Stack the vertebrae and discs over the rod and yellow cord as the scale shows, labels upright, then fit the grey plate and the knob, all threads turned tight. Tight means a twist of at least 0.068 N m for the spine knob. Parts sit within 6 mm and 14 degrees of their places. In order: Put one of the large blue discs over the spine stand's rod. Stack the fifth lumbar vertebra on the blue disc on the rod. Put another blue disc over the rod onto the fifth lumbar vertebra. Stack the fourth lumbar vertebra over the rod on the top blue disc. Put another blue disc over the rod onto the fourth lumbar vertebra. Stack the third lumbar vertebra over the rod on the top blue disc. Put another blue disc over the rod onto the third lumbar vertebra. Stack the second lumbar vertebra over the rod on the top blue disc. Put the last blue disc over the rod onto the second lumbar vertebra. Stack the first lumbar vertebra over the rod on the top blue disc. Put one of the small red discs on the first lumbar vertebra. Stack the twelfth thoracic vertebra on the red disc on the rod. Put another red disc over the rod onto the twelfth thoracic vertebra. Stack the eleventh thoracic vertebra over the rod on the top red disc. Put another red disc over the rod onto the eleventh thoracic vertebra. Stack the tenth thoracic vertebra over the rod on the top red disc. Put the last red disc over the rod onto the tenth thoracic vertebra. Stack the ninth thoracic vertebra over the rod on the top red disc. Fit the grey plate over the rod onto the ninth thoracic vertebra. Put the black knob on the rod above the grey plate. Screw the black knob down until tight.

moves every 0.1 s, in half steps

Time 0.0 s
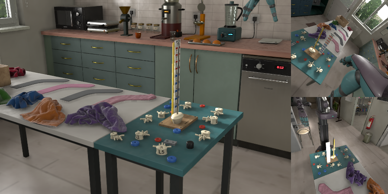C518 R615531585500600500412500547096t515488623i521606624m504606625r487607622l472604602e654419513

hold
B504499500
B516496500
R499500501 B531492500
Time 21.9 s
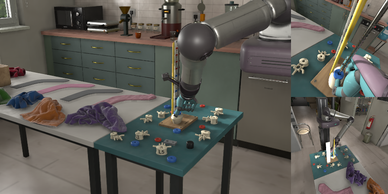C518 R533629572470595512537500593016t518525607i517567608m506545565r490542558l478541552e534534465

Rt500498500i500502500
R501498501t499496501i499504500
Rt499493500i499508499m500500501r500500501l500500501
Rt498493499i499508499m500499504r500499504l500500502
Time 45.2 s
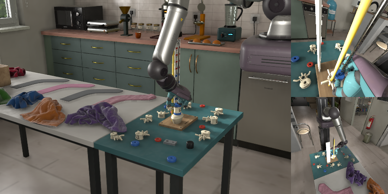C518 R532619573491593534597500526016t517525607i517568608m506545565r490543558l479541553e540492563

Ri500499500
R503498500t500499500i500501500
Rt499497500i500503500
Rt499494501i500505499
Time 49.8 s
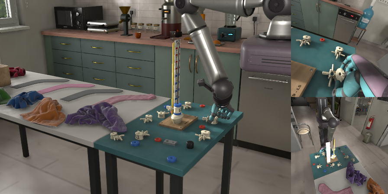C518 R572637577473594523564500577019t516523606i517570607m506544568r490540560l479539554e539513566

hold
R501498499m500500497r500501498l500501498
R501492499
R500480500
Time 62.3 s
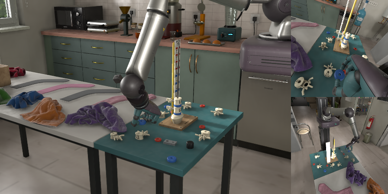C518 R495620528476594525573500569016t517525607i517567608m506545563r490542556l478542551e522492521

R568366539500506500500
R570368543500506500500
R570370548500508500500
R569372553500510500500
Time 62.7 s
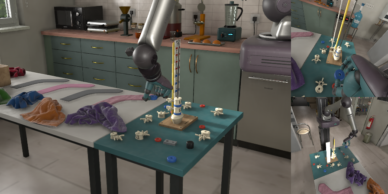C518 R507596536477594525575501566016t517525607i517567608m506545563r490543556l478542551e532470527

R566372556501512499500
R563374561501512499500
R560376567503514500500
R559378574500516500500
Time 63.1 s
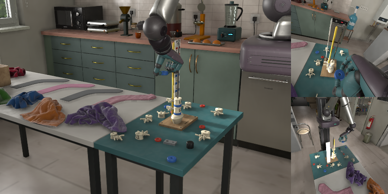C518 R516577544478594527578501562016t517525607i517567608m506545563r490543556l478542551e548452532

R556380580500518500500
R555384587500518500500
R551394591501520499500
R548406594501522499500
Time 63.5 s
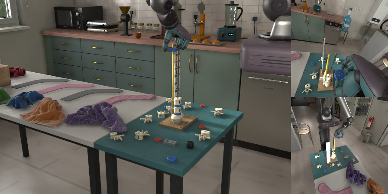C518 R526556559481594529585501553016t517525607i517567608m506545563r490543556l478542551e567439534

R541430584500520500500
R532456567500516500500
R522482546500510500500
R513498527
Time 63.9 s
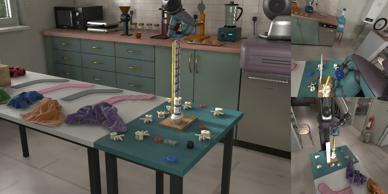C518 R532547571484594530590501545016t517525607i517567608m506545563r490543556l478542551e575435534

R507506513
hold
hold
hold
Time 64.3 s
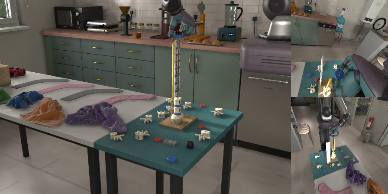C518 R533548573485594531590500544016t517525607i517567608m506545563r490543556l478542551e575435535

R503500500
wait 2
R500500500
R499502499
R499508499
R501512499
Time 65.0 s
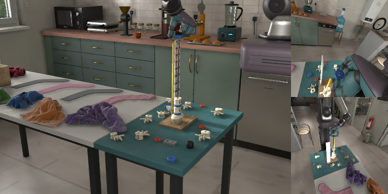C518 R532548573485594531590500544016t517525607i517567608m506545563r490543556l478542551e574435535

R503516500
R503520500
R503532500
R503550500
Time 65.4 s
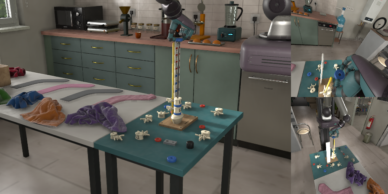C518 R532552573485594531590500544016t517525607i517567608m506545563r490543556l478542551e572437536

R503572500
R503592500
R503614500
R503632500
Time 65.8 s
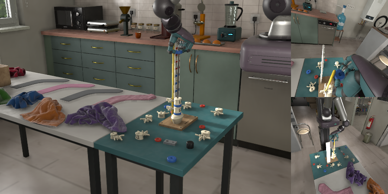C518 R532566573485594531590500544016t517525607i517567608m506545563r490543556l478542551e562444541

R503642500
R503646500
R503646500
R503640500
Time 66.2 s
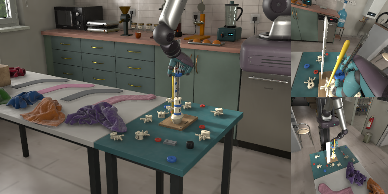C518 R532590573485594531590500544016t517525607i517567608m506545563r490543556l478542551e547460547

R503616500
R503588500e453574502
R504558499
R503538500
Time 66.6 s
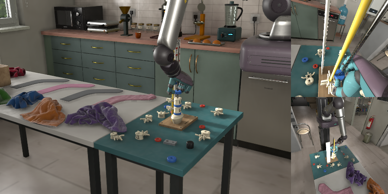C518 R532606573485594531590500544016t517525607i517567608m506545563r490543556l478542551e538474549

R503524500
R501516501
R503510500t499506498
R503506500
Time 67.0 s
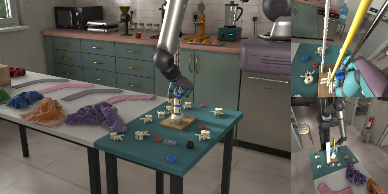C518 R532610573485594531590500544016t517525607i517567608m506545563r490543556l478542551e536478549

R503504500
hold
hold
hold
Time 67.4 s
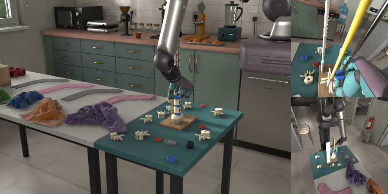C518 R532611573485594531590500544016t517525607i517567608m506545563r490543556l478542551e536478549

Rt499504498i501494497
Rt500501499i501498499
R503498500t500499500i500501500
Rt500496500i500503500
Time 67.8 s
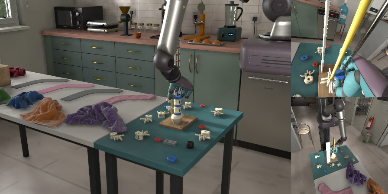C518 R532611573485594531590500544016t517525607i517568608m506545563r490543556l478542551e536478549

Rt499494501i499505500
Rt498492501i499509500m500499505r500498504l501498502
Rt500496500i499506500m500498507l501497503
Rm500499509r500498507l501498506
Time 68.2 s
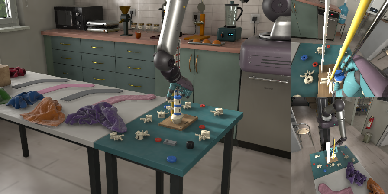C518 R532610573485594531590500544027t516517607i516576608m506543568r490541559l479539554e536478549

R500498500m500500506r500500504l500499505
Rm500501504r500500503
R501496499t500499500i500501500r500500502l500500503
R506496494499494501500m500500502r500500502
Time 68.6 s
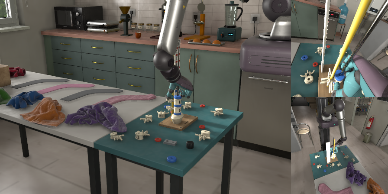C518 R532610573485594531590500544028t516517607i516577608m506544573r490541564l479539559e536478549

R510494487499486501500r500500502
R518494473497464503500r500500502
R522494460496442504500
R528500451494426506500r500499501
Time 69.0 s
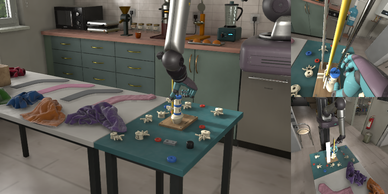C518 R534610569479594527582502558029t516517607i516577608m506543574r490541566l479539560e536475545

R526506447493420504500
R525514449490420502500e481510471
R522522452492420500500e482526493
R521530456490420499500
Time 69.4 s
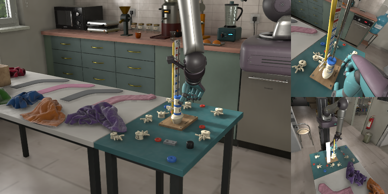C518 R537611560469595511548506587029t516517607i516577608m506543575r490540566l479539560e532476539

R516538457491418497500
R515548459493416496500
R516556463496414496500
R521558464499414499500
